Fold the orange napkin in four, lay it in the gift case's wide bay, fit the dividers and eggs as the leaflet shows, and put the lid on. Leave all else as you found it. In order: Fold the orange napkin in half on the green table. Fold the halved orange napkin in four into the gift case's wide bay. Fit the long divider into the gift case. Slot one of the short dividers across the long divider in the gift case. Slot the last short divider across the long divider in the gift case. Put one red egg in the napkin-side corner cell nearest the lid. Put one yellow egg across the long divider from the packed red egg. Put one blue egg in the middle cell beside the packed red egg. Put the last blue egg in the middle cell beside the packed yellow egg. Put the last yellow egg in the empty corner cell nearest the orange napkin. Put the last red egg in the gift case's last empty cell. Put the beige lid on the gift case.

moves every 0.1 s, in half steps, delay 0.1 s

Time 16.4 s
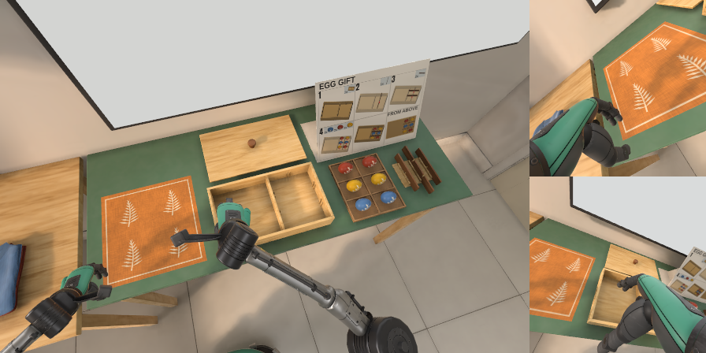C563 R473673299482598491495509600096t515488623i523606624m506606625r490540566l479539559e555651239 L385713272504599490538490408044t515482624i524424625m506423625r490460567l479461559e345651182

R452504488510480486500e474484524
R460504488508482486500e480482519
R467504490508486488500e481484515
R475502493507488490500e484488512
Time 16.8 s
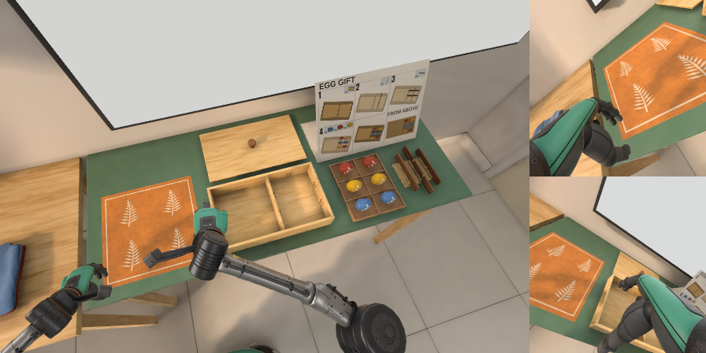C563 R463674297495600497480502598096t515488623i523606624m506606625r490540566l479539559e548646245 L385713272504599490538490408044t515482624i524424625m506423625r490460567l479461559e345651182

R481502494506490493500e489492509
R487500496504494495500e494494507
R492500498503496497500e494496505
hold
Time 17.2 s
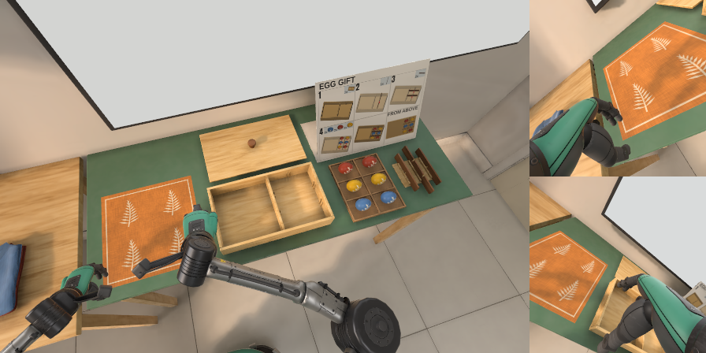C563 R460674296500600500475500597096t515488623i523606624m506606625r490540566l479539559e546645246 L385713272504599490538490408044t515482624i524424625m506423625r490460567l479461559e345651182

R501500498500500500500
hold
hold
R487532496496500499500t500502500i501495501m500498500
R473568492492500498500t500507501i501490501m500493500
